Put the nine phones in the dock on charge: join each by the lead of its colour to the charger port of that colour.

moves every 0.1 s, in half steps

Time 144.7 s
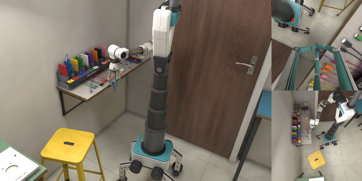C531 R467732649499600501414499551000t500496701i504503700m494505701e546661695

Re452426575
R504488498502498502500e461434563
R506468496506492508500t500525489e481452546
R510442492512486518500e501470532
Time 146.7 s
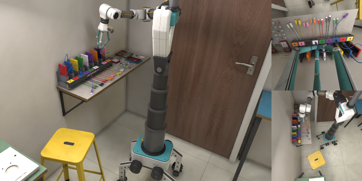C531 R438666679483598508409488460000t500496701i504504701m494505701e523610725

R400472580496466500500
R400486578496470504500
R404496574496472504500e464482487
R419508562498478504500
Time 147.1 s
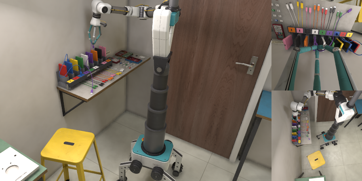C531 R420662694483598501420487442000t500496701i504504701m494505701e517607723

R441520543498484504500
R465526523
R486518510
hold
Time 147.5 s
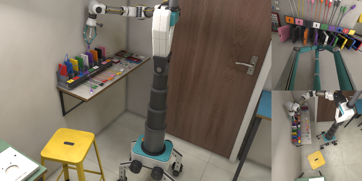C531 R411666700482598499424485436000t500496701i504504701m494505701e514607721

hold
hold
hold
hold
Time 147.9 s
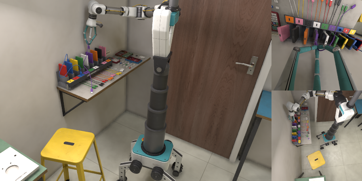C531 R411666700481598499424485436000t500496701i504504701m494505701e514607721

hold
R502496494
hold
hold
R502496496
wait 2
